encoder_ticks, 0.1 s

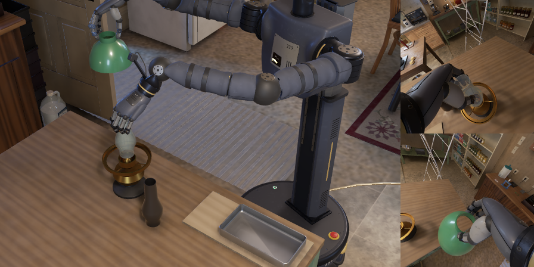R joints 99 54 -63 87 -114 94 -117, 618 -388 421, 16 26 -95, 85 -53 0, 52, tips 16 12 124, 21 80 125, 4 80 125, -12 73 122, -28 75 109. L joints 94 2 -83 51 64 -65 72, 732 -100 277, 6 -32 -95, -98 -20 1, 32, tips 15 -22 124, 21 -68 126, 4 -71 125, -12 -63 122, -28 -65 110. Torso joints 686. Camera 1307 1133 1288, -45 -64 -62, -82 58 0
3179,2663,1337,3042,747,3122,715,52,16,12,124,21,80,125,4,80,125,-12,73,122,-28,75,109,3118,2069,1100,2627,2776,1310,2867,32,15,-22,124,21,-68,126,4,-71,125,-12,-63,122,-28,-65,110,686

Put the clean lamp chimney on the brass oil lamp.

3181,2663,1337,3042,747,3124,715,37,17,41,118,20,62,122,6,67,121,-12,72,122,-28,74,109,3115,2070,1099,2630,2773,1312,2870,17,17,-42,119,20,-55,123,4,-64,123,-12,-64,122,-28,-65,110,686
